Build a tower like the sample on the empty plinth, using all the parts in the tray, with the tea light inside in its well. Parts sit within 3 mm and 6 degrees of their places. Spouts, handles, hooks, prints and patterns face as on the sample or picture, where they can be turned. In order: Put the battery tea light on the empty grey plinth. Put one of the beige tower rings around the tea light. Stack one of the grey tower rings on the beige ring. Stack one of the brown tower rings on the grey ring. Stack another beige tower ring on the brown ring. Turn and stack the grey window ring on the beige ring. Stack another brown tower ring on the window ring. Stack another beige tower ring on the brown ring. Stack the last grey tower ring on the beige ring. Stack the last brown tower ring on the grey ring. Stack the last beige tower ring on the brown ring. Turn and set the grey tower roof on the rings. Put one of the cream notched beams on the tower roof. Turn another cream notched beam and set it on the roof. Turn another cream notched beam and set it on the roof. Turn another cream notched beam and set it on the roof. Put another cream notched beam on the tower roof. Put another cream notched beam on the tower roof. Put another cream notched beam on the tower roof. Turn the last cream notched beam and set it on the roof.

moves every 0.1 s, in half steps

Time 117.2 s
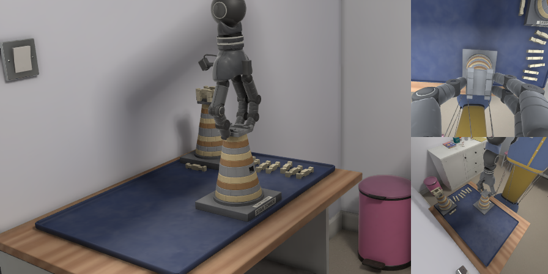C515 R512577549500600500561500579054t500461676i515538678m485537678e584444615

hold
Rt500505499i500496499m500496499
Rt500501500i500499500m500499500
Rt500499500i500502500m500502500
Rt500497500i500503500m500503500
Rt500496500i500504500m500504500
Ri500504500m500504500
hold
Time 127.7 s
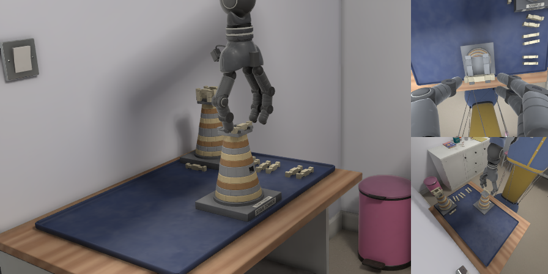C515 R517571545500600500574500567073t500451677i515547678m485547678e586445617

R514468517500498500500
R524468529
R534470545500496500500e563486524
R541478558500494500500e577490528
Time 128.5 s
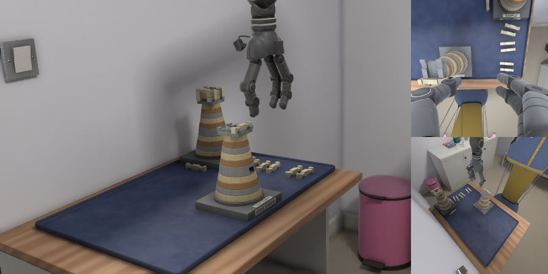C515 R534571571500600499566501575074t500451677i515547678m485547678e614445629

R544568561502488500500e555552530
R541574558502488500500e550552527
R542580555502488500500e549552525
R540580552500490500500
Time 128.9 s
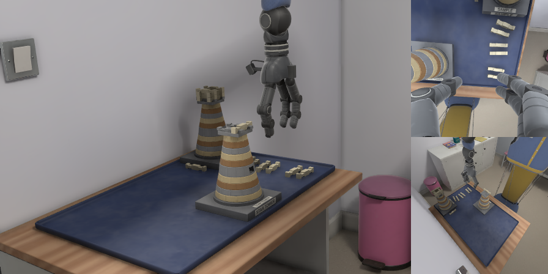C515 R542586583500600500560500580074t500451677i515547678m485547678e625456635

R537580549500490500500
R532578546502490501500
R528568536502494501500e539568517
R524554529502496500500e534566514
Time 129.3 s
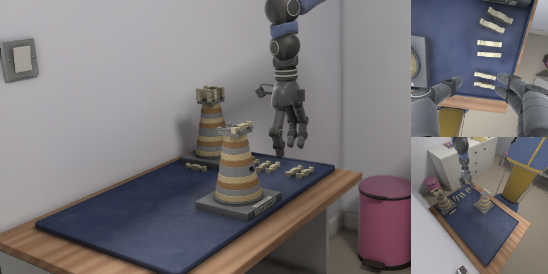C515 R549606595500600500554500584074t500451677i515547678m485547678e633469639

R517540518
R507526511500498502500
R502512501
hold
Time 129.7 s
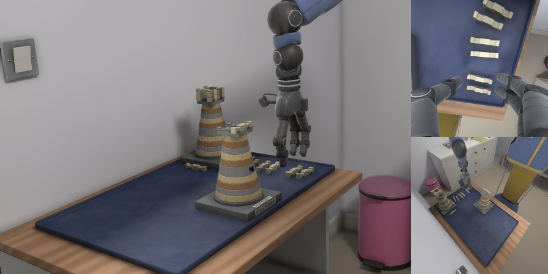C515 R551611597500600499553500585074t500451677i515547678m485547678e636475640

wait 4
R501498498
hold
hold
hold
R500506498
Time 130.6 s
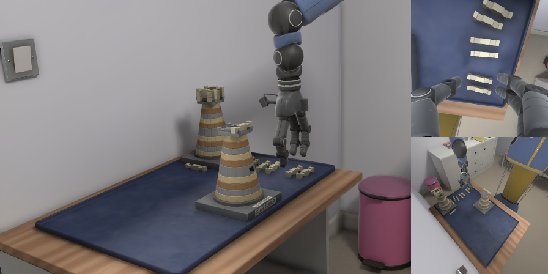C515 R551611597500600500553500585074t500451677i515547678m485547678e637475640

R500518498
R500526498
R500530498
R501524498
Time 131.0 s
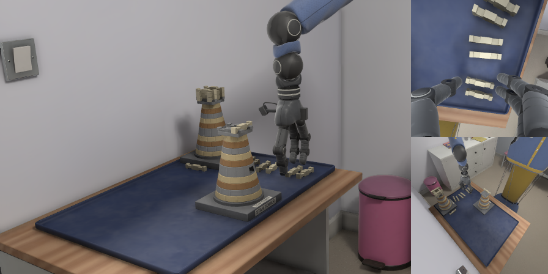C515 R551618597500600500553500585074t500451677i515547678m485547678e635479640

R501516498502502500500t500504500i500496500m500496500
R501508498t500505500i500495500m500495500
R501502496t500505500i500495500m500495500
Rt500502500i500498500m500499500
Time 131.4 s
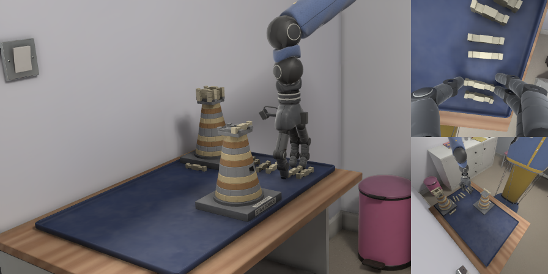C515 R551620597500600500554500584066t500455677i515543678m485543678e634480640

Rt500505499i500496499m500496500
Rt500508499i500494499m500494500
Rm500494499
Rt500508499i500495499m500492499
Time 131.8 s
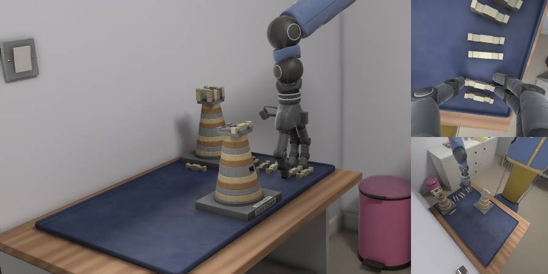C515 R551620597500600500554500584060t500458676i515537678m485543678e634480640

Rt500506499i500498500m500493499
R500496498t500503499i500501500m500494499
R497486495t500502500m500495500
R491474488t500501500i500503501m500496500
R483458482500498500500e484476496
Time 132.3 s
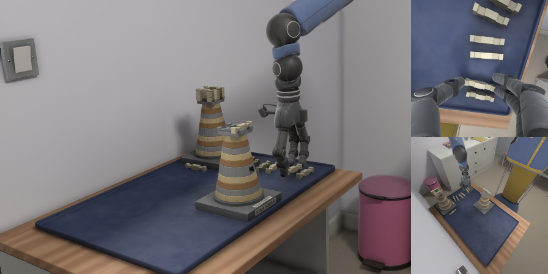C515 R550617596500600500554500584061t500457677i515537678m485543678e633479640

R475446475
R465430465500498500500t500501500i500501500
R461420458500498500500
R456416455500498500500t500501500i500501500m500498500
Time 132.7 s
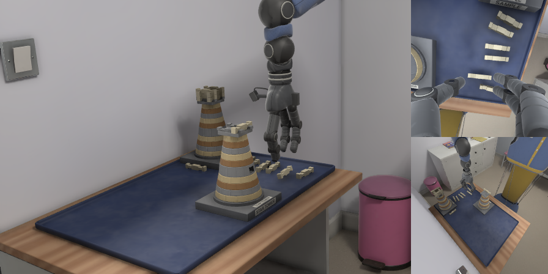C515 R544605590500600500552500585060t500458677i515539678m485541678e627471638

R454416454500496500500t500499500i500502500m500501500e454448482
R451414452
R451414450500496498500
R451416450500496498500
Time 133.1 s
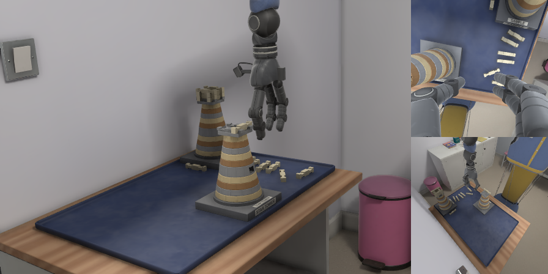C515 R532584579500600500550500587061t500457677i515541678m485541678e616459634

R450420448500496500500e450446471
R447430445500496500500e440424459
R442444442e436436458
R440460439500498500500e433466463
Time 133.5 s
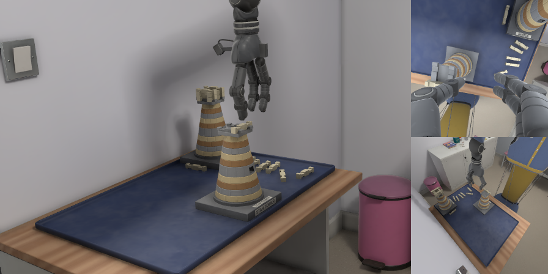C515 R521569567500600501548500588061t500457677i515541678m485541678e603444625

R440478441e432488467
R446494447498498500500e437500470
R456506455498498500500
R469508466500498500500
